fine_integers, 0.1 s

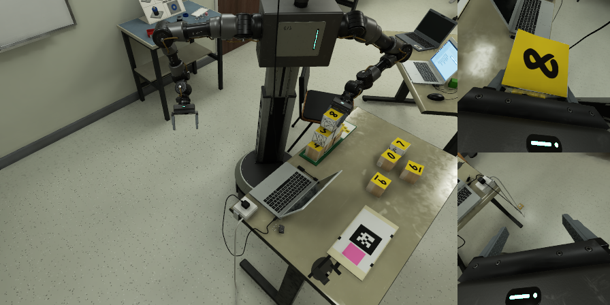R 273 -564 200, 76 4 -64, 5 -100 0, 110. L 248 229 202, 51 -54 -67, -73 -68 0, 78. Base. Camera 1428 -369 1259, -67 2 -74, 3 100 0
27313,-56449,19976,-28287,-699,-13183,11000,24776,22885,20198,23890,-10378,10687,7782,0,0,0

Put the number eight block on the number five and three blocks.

27297,-56460,19974,-28281,-697,-13194,11000,24779,22879,19292,23895,-10367,10681,7175,0,6,-1
